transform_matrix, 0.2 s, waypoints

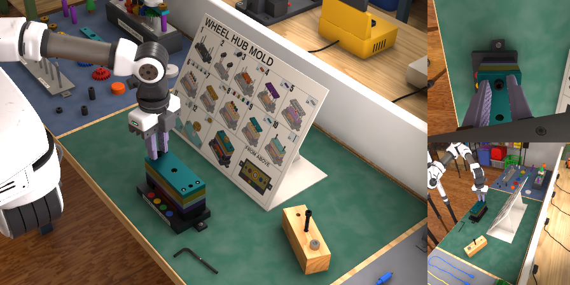R 580 136 994, 0 -1 -100, 98 21 0, 22. Base. Camera 55 -748 1861, 47 61 -64, 79 -61 0
matrix: -0.211 0.977 0.001 0.580 0.977 0.211 -0.008 0.136 -0.008 0.000 -1.000 0.994; gripper: 0.022
base: 0.000 0.000 0.000

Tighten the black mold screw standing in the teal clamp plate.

matrix: -0.348 0.937 0.002 0.580 0.937 0.348 -0.006 0.136 -0.006 0.000 -1.000 0.995; gripper: 0.000
